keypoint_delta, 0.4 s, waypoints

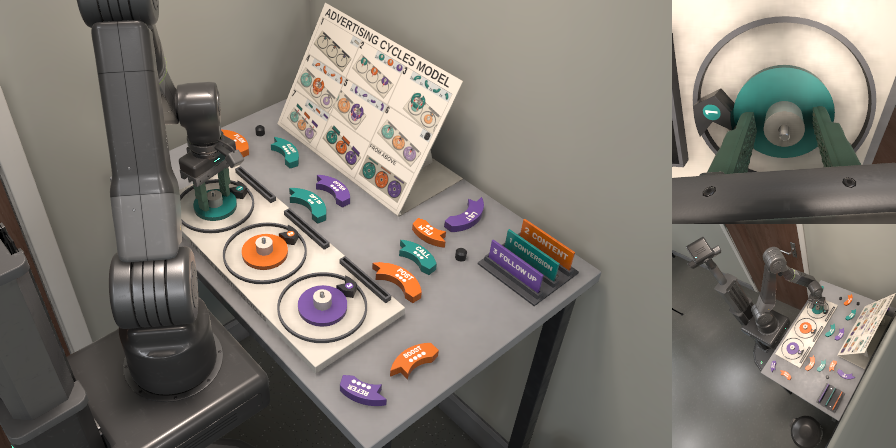R -250 992 1148, 0 100 0, -63 0 -78, 48. Base. Camera 1040, 0 68 73, 100 0 0

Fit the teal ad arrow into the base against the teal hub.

R499476500499499501500499500 B500500500
